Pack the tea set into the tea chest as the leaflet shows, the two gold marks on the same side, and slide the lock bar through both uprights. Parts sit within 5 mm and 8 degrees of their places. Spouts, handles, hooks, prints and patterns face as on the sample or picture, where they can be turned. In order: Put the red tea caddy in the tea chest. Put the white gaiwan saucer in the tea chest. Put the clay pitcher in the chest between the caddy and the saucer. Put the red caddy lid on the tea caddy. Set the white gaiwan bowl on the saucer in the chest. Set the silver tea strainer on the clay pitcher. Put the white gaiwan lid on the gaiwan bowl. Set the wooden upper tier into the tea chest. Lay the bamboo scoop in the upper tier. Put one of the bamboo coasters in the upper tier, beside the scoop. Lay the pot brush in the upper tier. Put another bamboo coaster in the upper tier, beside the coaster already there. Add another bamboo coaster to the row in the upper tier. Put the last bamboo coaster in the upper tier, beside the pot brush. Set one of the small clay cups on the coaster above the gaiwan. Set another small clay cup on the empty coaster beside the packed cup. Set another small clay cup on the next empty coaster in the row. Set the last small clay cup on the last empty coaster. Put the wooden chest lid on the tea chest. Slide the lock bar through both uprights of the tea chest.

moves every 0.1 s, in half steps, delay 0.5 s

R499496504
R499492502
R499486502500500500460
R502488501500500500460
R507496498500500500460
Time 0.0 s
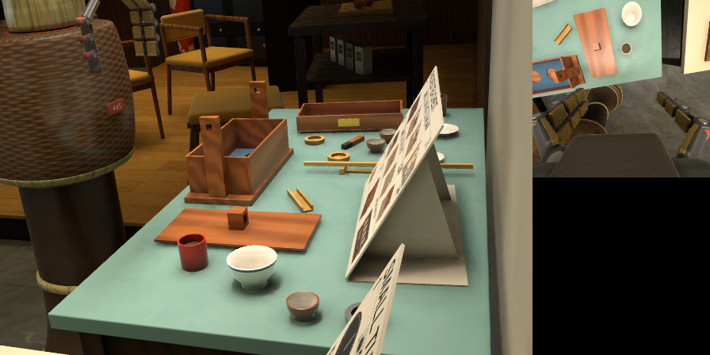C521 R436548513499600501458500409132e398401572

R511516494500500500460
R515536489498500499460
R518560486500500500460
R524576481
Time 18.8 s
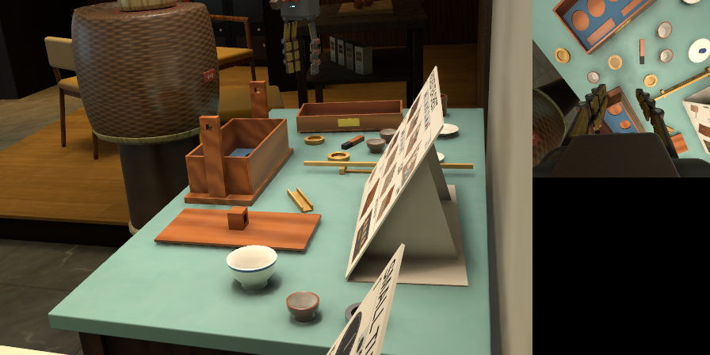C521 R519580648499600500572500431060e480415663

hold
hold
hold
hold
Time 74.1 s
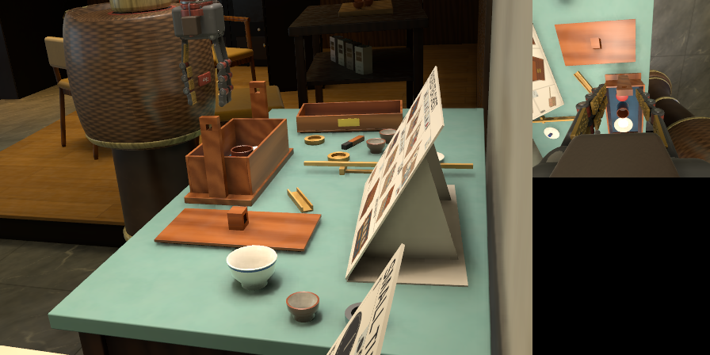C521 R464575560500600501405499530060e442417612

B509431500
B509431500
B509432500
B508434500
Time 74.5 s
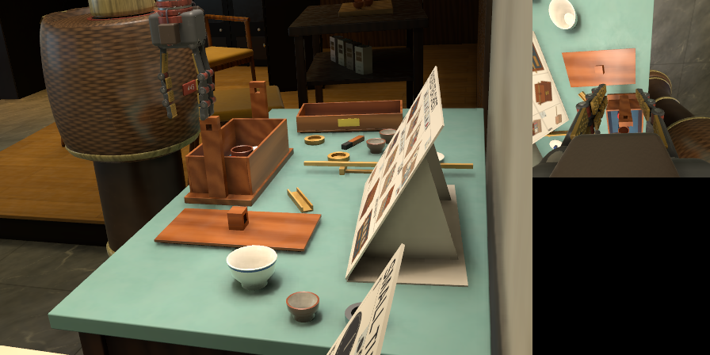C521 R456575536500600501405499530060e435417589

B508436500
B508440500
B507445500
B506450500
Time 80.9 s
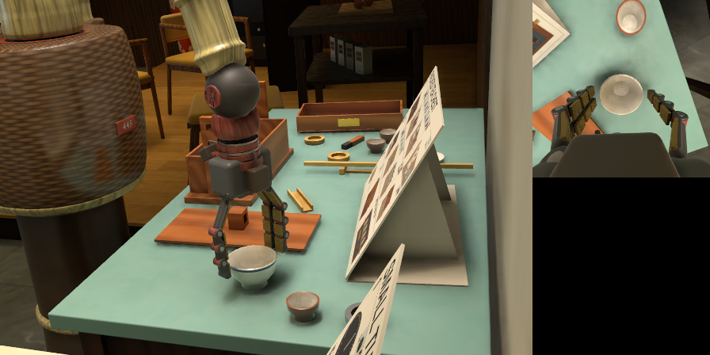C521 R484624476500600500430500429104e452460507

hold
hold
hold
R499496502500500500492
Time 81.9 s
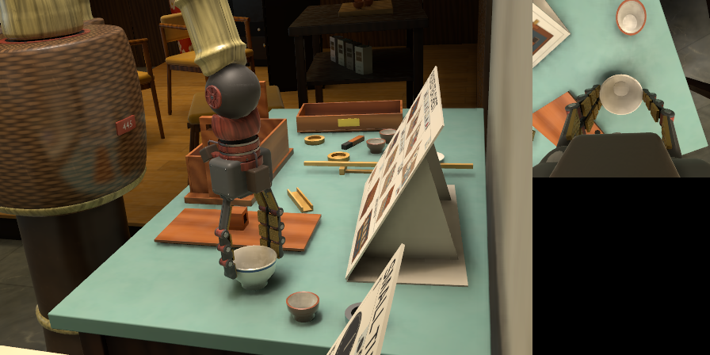C521 R484624476500600500430500429081e452460507

R499476504
R503456510501496498500
R506444517500492500500
R516440530500484500500
R526446544500476500500
R536454557500468500500
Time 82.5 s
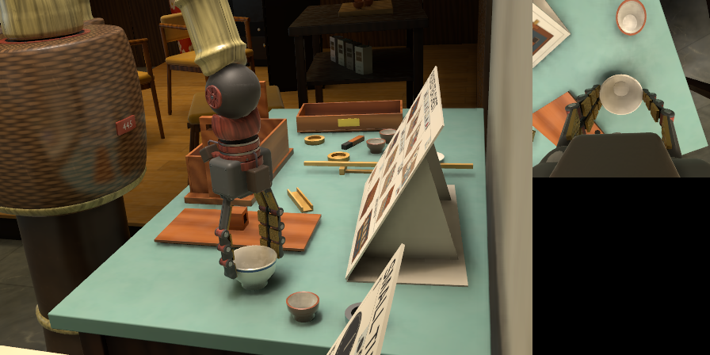C521 R484624476500600500430500429081e452459507

R540462564500462500500
R543464568500460500500
R540464569500460500500
R540462569500460500500
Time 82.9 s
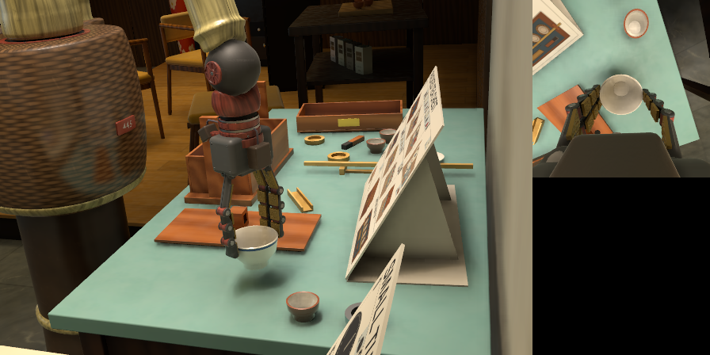C521 R486614478500600500434500425081e451451511

R540462569502460501500
R541462567502462501500
R541464565501462498500
R536466567501460498500
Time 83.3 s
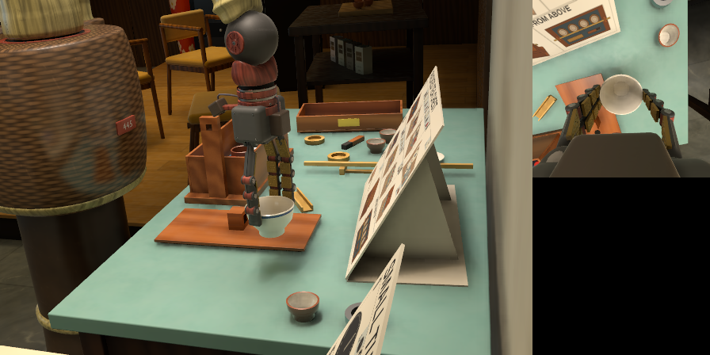C521 R494607490500600500455500411081e455444520

R532468568500460500500
R523472569500460500500
R518474569500462500500
R509478572503462499500
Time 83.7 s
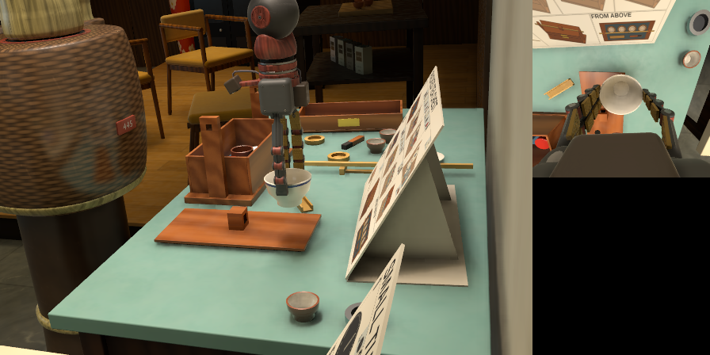C521 R503600504500600500481500402081e458439531

R502482574502460501500
R495486573500460500500
R490488576500460500500
R486492576503460499500
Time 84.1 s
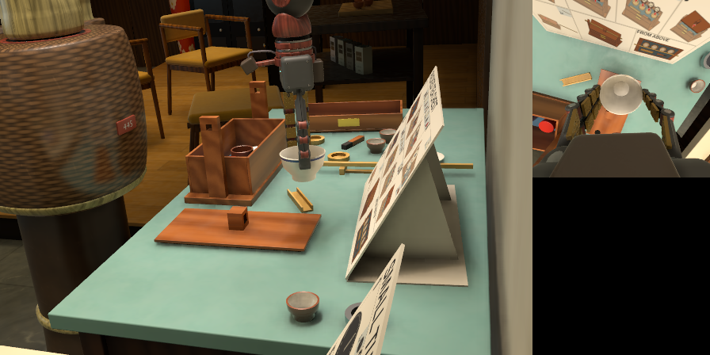C521 R510594518500600499509499400081e460434541

R481494576503460499500
R477496577500462500500
R474496578500462500500
R472498579502460501500
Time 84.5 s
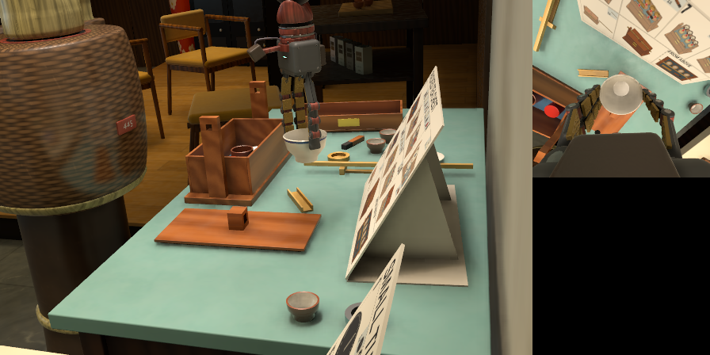C521 R511591533500600499537499407081e460430550

R469498580502460501500
R469500580502460501500
R469498580500462500500
R472498579500462500500
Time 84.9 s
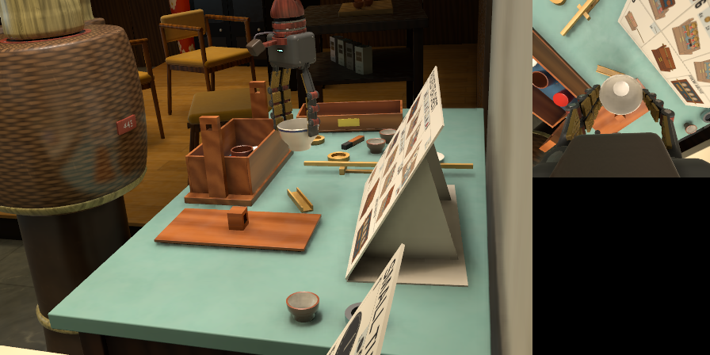C521 R509590549501600499561499421081e459428559

R470500578502460501500
R470500578502460501500
R470498578502460501500
R469498580500460500500
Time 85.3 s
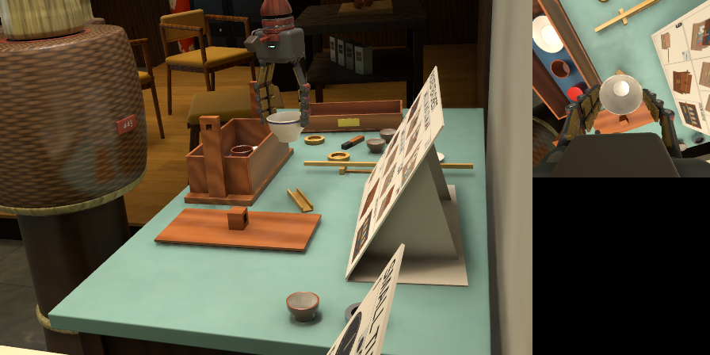C521 R503590565500600499581499441081e458426569

R469498580502460501500
R471498581503462499500
R472498579503462499500
R470500578502460501500
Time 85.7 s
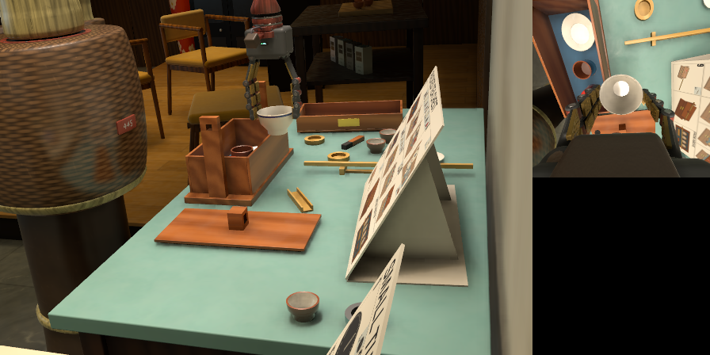C521 R498591582500600499594499466081e456425579

R470500578502460501500
R471498575500464500500
R474498567500468500500
R477498553502474501500
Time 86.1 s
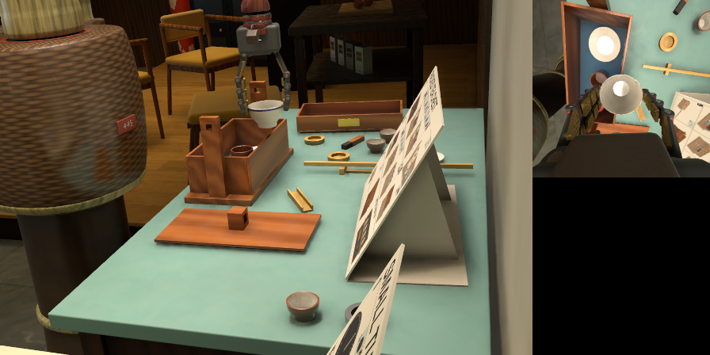C521 R492591598500600499600499493081e454424590

R482498540502478501500
R490496526502486501500
R492496516502492501500
R495496507500496500500
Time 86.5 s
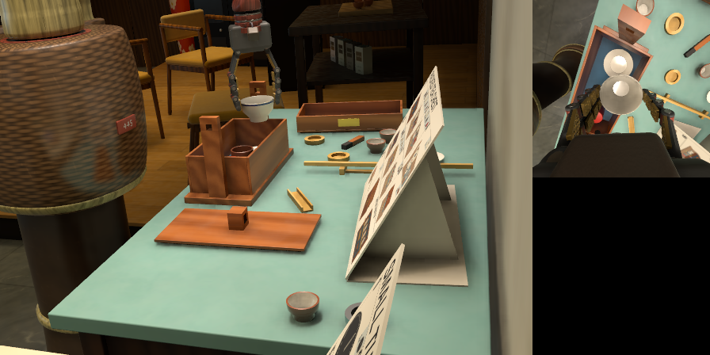C521 R487592614501600499598499521081e451425601

hold
hold
hold
hold
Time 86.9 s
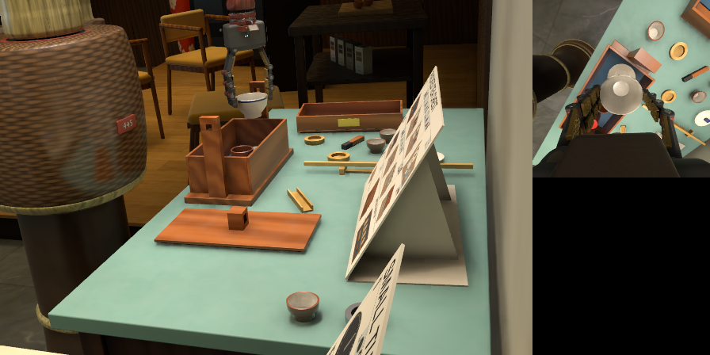C521 R484592623500600499593500536081e449425607

hold
R497496497
hold
hold
R496496499
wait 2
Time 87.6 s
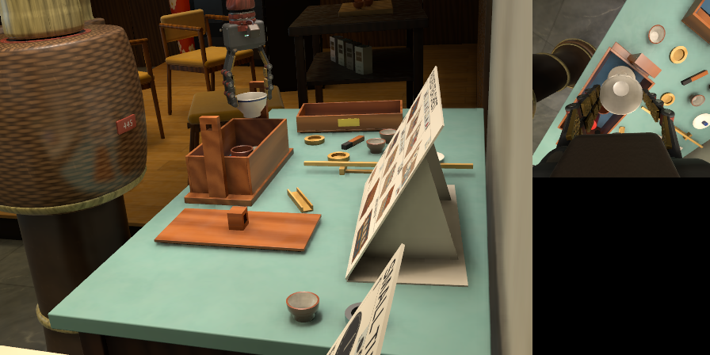C521 R483592624500600499593500538081e448425608

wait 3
R496502494502500501500
R495512492
R495528490
R497540490502500501500
R496552494
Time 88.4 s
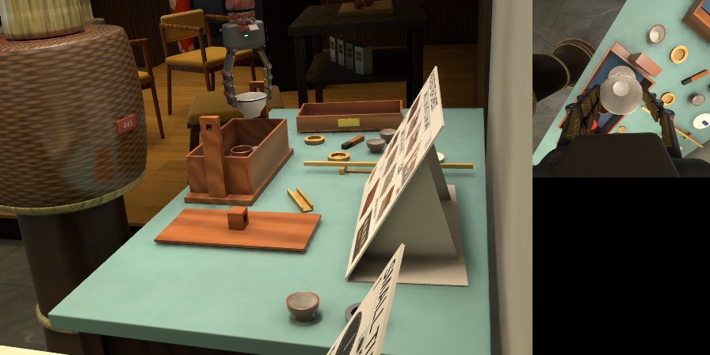C521 R483592624500600499593500538081e448425607

R497558497
R498556499
R498552499
R502542501
